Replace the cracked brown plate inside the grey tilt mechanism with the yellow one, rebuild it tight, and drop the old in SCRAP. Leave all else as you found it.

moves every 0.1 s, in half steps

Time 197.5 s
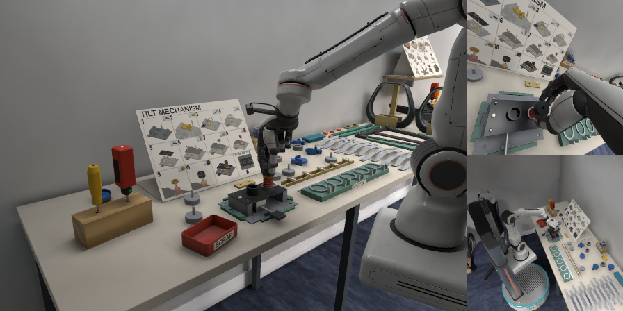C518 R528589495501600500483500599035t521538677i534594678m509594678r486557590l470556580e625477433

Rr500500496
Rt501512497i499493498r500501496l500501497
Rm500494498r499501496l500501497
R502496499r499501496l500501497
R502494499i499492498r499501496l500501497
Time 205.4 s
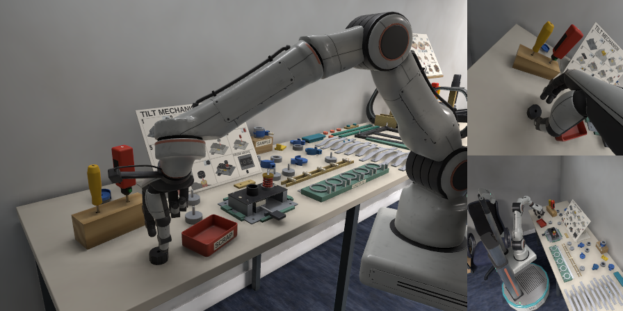C518 R460603418500600499459501591049t522533676i533603677m509603677r486557593l470555584e568497418

R551464557500506500500t500507499i500497500m500497500r500501497l500501498
R562466571500508500500t500499500i500501500m501500500r500501500l500500501
R570470577502508499500t500504499i500497500m500497499r500500499l500500499
R574472579502506499500t500496500i500499500m500500501r500500502l500500502
R574474582502506499500l500500501
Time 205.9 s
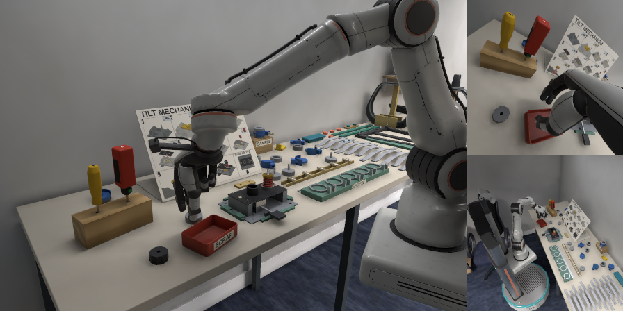C518 R476595436500600499464501593043t522536676i533600678m509600677r486557593l470556584e584486426

R574474582502508499500t500497501m500501501r500500501
R574474582502508499500
R575472583502508499500
R574472582502508499500
R574474582502508499500
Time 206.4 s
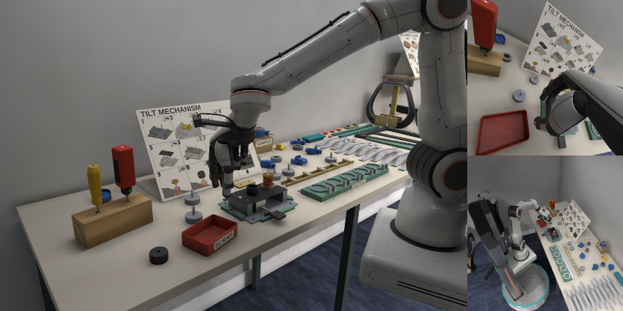C518 R495588458499600499470501595047t521533677i533600678m509601678r486557594l469555585e603479433

R575474583503508497500
R574472582503506497500
R573472580502506499500
R574474582502508499500
R570480577503508497500
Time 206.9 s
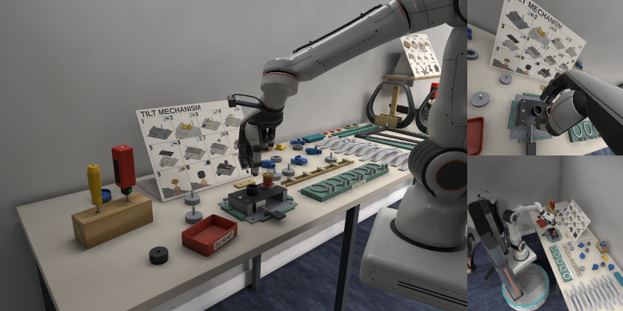C518 R515582480499600499476501597047t521533677i533600678m509601678r486557594l469555585e622477434

R563486572503508497500
R552502561502506499500
R539522545502506499500
R524538527
R511542514503504497500
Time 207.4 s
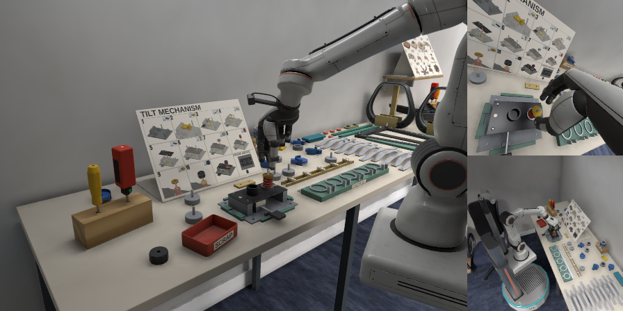C518 R528585494499600499481501598047t522533677i533600678m509601678r486557594l469555585e628477432

R504534505
R501520502
hold
hold
hold
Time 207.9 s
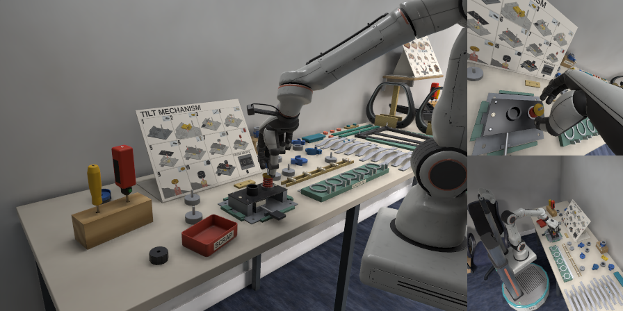C518 R528590495501600500483500598047t522533677i533600678m509601678r486557594l469555585e625477433

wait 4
R500502500
R500506500501500502500
R500510500
R500516500
R500522500
